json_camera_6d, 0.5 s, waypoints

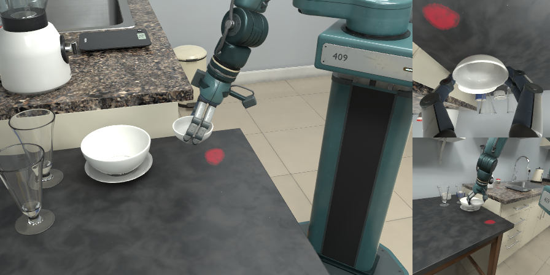R -27 -23 895, -43 77 47, -2 51 -86, 76, tips 0 -47 122, 10 43 123, -10 44 123. Camera 565, 0 -86 -51
{"arm": {"position": [-0.027, -0.023, 0.895], "rotation": [0.905, 0.374, 0.204, -0.018, 0.514, -0.858], "gripper": 0.076, "thumb": [0.000, -0.047, 0.122], "index": [0.010, 0.043, 0.123], "middle": [-0.010, 0.044, 0.123]}}

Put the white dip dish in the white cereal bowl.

{"arm": {"position": [-0.141, -0.043, 0.900], "rotation": [0.888, 0.454, 0.069, -0.195, 0.508, -0.839], "gripper": 0.061, "thumb": [0.000, -0.035, 0.122], "index": [0.010, 0.032, 0.123], "middle": [-0.010, 0.033, 0.123]}}
